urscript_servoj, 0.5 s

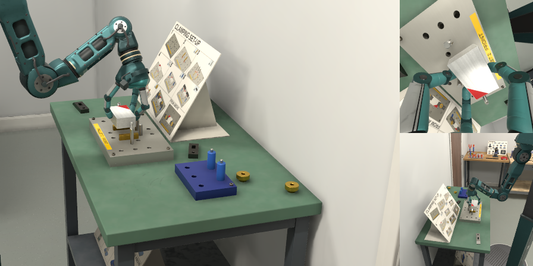R joints -46 9 114 -34 -109 -128, 346 205 95, -12 -1 -99, -91 40 11, 54, tips 0 -27 150, 46 27 153, -22 13 149. Torso joints 812. Base. Camera 1053 -1467 787, -26 89 -38, 95 30 3
servoj([-0.7963, 0.1626, 1.9949, -0.6011, -1.9014, -2.2324])
rq_move(162)
set_thumb([0.000, -0.027, 0.150])
set_index([0.046, 0.027, 0.153])
set_middle([-0.022, 0.013, 0.149])
set_torso([0.812])
set_base([0.000, 0.000, 0.0000])

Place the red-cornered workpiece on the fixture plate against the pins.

servoj([-0.7931, 0.1391, 1.9176, -0.5823, -1.8322, -2.1643])
rq_move(187)
set_thumb([0.000, -0.023, 0.148])
set_index([0.015, 0.008, 0.144])
set_middle([-0.015, 0.008, 0.145])
set_base([0.000, 0.000, -0.0003])
